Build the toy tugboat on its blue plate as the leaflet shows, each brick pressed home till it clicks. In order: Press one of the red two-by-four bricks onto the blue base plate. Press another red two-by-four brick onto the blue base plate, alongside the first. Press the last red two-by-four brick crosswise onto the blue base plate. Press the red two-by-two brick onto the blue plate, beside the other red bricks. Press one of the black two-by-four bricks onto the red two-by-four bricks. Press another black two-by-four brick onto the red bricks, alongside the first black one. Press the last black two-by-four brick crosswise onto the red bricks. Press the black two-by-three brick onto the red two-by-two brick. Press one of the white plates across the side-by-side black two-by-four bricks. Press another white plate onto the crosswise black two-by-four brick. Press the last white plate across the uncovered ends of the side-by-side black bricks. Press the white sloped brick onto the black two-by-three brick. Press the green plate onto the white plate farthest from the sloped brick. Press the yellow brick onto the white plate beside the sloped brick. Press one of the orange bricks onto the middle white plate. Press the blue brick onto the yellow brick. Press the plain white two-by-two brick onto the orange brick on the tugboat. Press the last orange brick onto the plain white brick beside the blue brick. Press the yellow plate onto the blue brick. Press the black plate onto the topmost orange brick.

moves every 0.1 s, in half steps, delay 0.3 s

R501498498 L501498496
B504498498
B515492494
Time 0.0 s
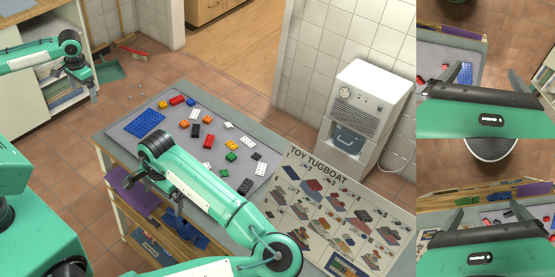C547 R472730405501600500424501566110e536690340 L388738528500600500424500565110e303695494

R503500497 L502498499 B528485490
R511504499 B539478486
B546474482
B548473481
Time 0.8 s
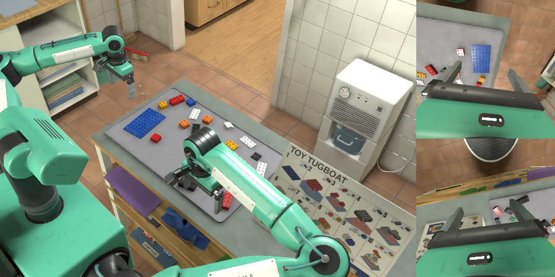C547 R502731408500600500429501570110e558690339 L426738536500600500429500570110e334695506

hold
hold
hold
hold
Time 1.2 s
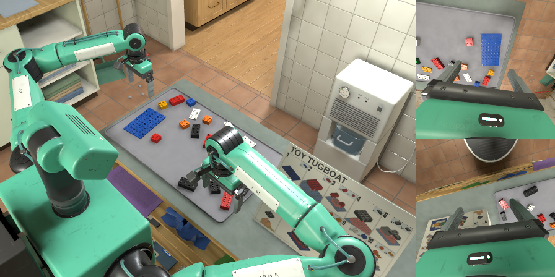C547 R512730408500600500430500572110e570689339 L439738538500600500430500572110e350696511

hold
hold
hold
hold
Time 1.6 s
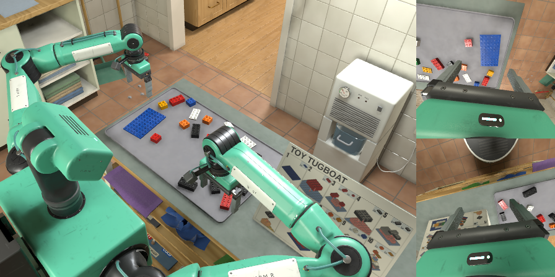C547 R511730408501600500430501572110e569690339 L438738538500600500430500572110e350696511

hold
R504500495 L514500494500506500465
R510500488 L533502486500514500500
R516498480 L554508480500524500500
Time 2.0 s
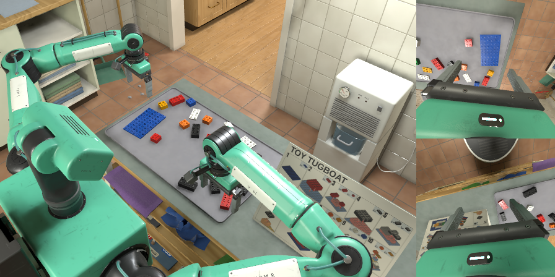C547 R511730408501600500430501572110e569690339 L437738538500600500430500572110e350696511

R522498473 L567518475500532500500
R528500466 L575530471500534500500
R534500462 L575540471502534499500
R536498460 L574550473501536498500e571504514
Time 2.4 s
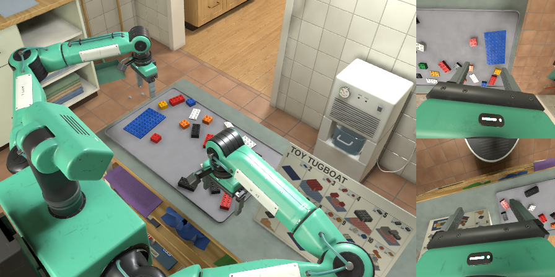C547 R513730405501600500430501572110e570690336 L446739535500600500440500580075e355695513

R534498462 L574560473500536500500
R534498462 L574566473500534500500
R536498462 L574570473501534498500
R536498462e493508444 L574572473501534498500
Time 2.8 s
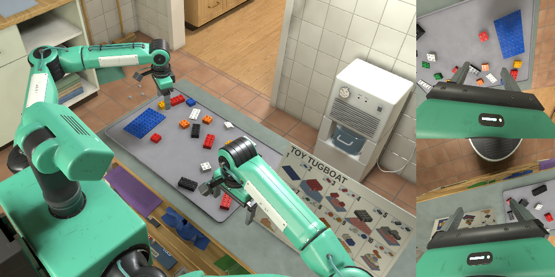C547 R520730398501600500430500572110e570693324 L462749530500600500464500593075e369696516

R534500462e491506443 L574570473501534498500
R534498462 L574562473501536498500
R534498462 L574554473501536498500e581520494
R530498467 L574542475502534501500
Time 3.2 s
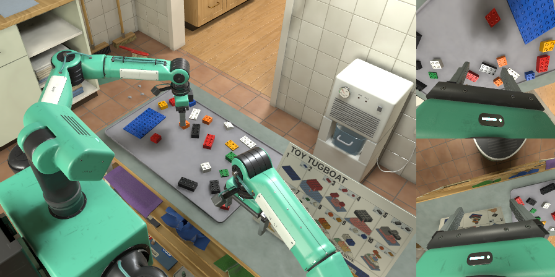C547 R528730390500600500430500572110e569695312 L479765525500600500488500599075e384701518

R523500471 L571532477502532501500
R516500480 L556522478501526498500
R510498488 L537510486501518498500
L516504494501510498500
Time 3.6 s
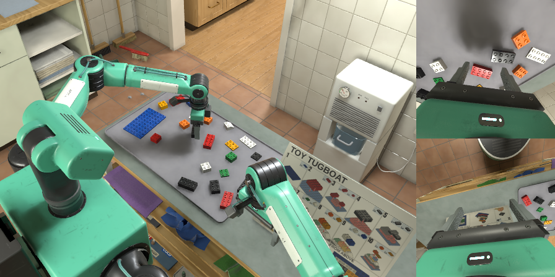C547 R535730383500600500430500572110e567696300 L495776519499600500515500599075e401705517

hold
hold
hold
hold
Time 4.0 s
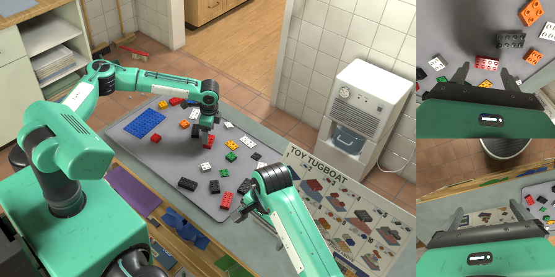C547 R537730381500600500430500572110e566697296 L502779517500600500527500596075e411708515

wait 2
R496496499 L498496499
hold
R496496499 L496496499
hold
L498498499
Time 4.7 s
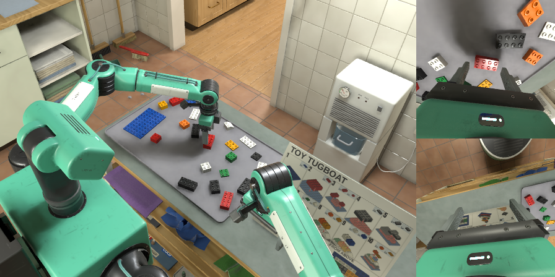C547 R537730381500600500430500572110e566697296 L502779517500600500526500596075e410708515

hold
L498500499
L498504499
L500514500
L502522501
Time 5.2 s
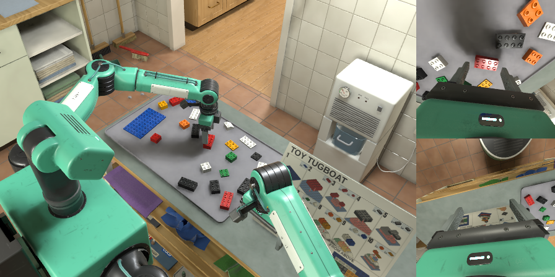C547 R537730381500600500430500572110e566697296 L502779517500600500526500596075e410708515

L500528500
L498530499
L498526499
L498516499
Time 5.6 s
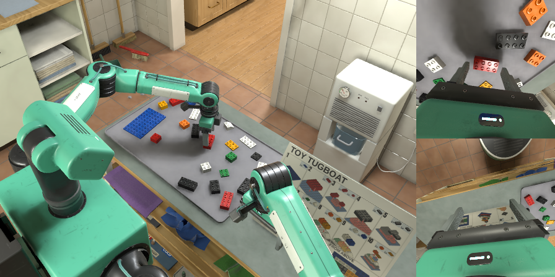C547 R537730381500600500430500572110e566697296 L503782517500600500526500596075e411709515

L498508499
hold
L498498499
L498496499500500500475
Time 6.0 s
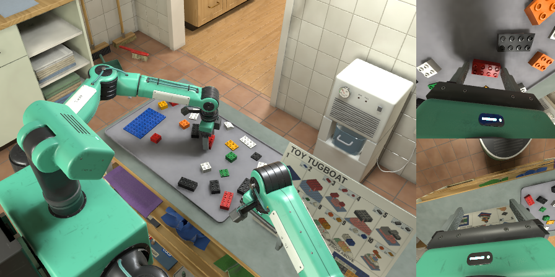C547 R537730381500600500430500572110e566697296 L503787517500600500526500596075e412712514

hold
L498498499
hold
hold
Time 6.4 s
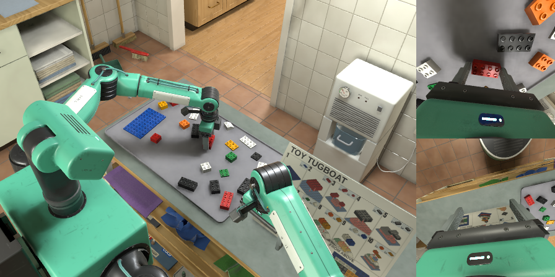C547 R537730381500600500430500572110e566697296 L503787517500600500526500596063e412713514

hold
L498490499
L496480499
L489466501500502500500
L479460507500504500500
L463466514500506500500e471478508
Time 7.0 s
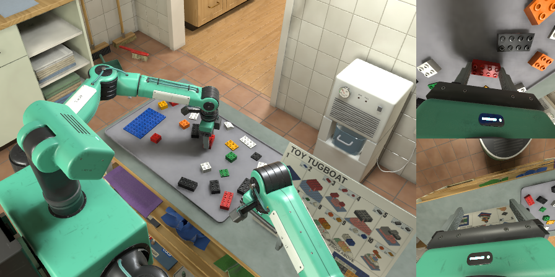C547 R537730381500600500430500572110e566697296 L503786517500600500526500596063e412712514

L444476522500508500500
L423488528500512500500
L409496535499514502500
L404498537499514502500
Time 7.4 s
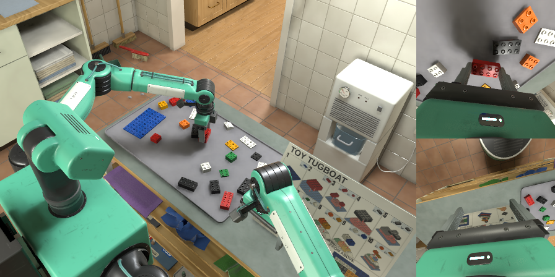C547 R537730381500600500430500572110e566697296 L497779520500600501530499596063e407709516

L402498539500514500500e413496505
L402498539500516500500e413494500
L402498537500516500500e416496497
L404498537500514500500
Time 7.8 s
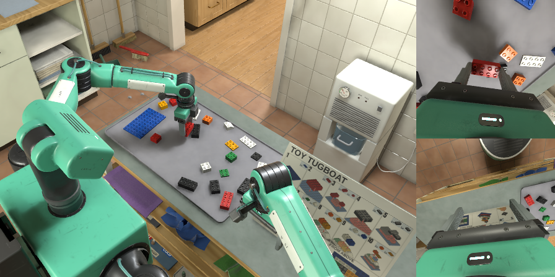C547 R537730381500600500430500572110e566697296 L478779527500600500539500592063e390708518

L404500537500514500500
L409504535499514502500
L416508532499512502500
L435512525500510500500
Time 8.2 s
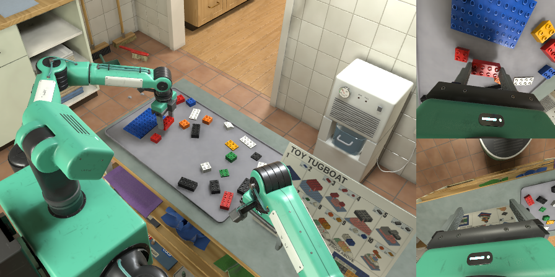C547 R537730381500600500430500572110e566697296 L457779535500600501549499587063e370707517

L453514518500508500500
L474510509
L489506503
L496502499
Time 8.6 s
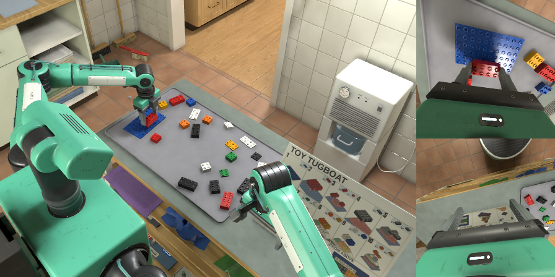C547 R537730381500600500430500572110e566697296 L441781542500600500557500582063e355708514

hold
hold
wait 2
L501498496
hold
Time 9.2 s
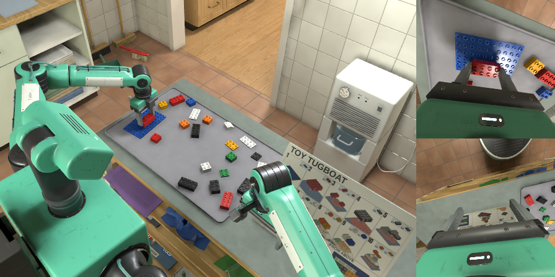C547 R537730381500600500430500572110e566697296 L439783543500600500558500582063e353708513

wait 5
L500502500
L499506502
L500506500
L500506500
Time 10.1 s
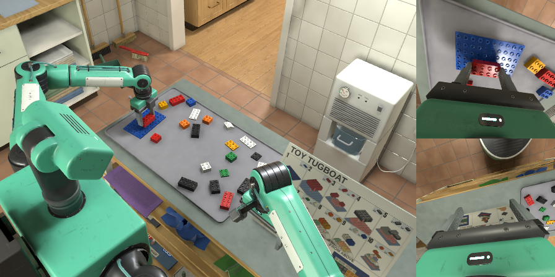C547 R537730381500600500430500572110e566697296 L439783543500600500558500582063e353709513

hold
L499502498
L499502498
L499502498
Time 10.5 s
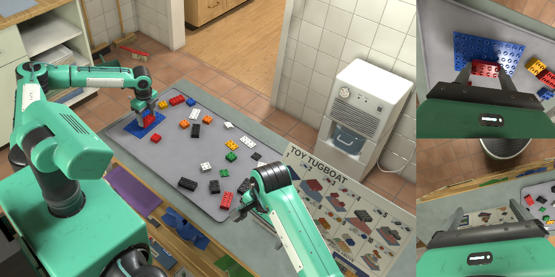C547 R537730381500600500430500572110e566697296 L439784543499600500558500582063e354709513

L500508500e506498502
L500516500e508500502
L500522500e506504502
L498526499500500500500e506508502
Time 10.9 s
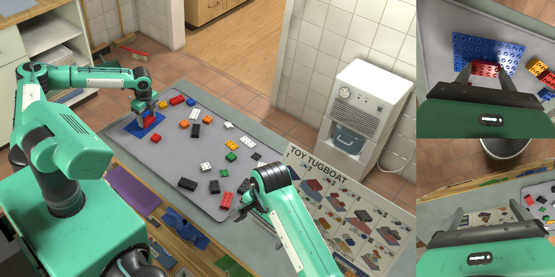C547 R537730381500600500430500572110e566697296 L439785543500600500558500582063e354709513

L498526499e504508501
Le504506501
hold
hold
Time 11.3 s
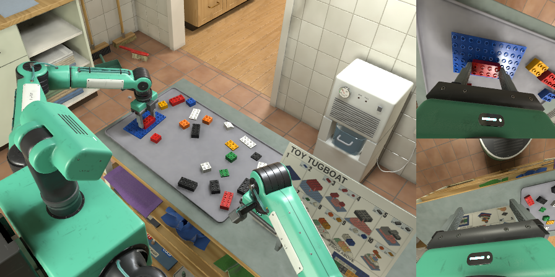C547 R537730380500600500430500572110e566697296 L439786543500600500558500582063e354709513

L498512499
L498506499
L500500500
L500496500500500500510
hold
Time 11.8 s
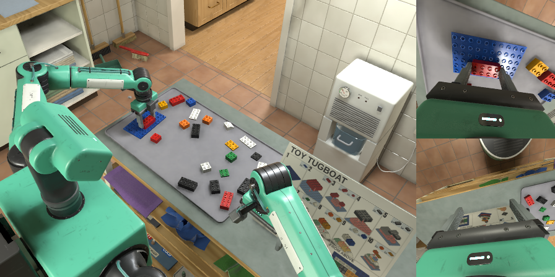C547 R537730380500600500430500572110e566697296 L439786543500600500558500582063e354709513

hold
hold
hold
R499500498 L499498498
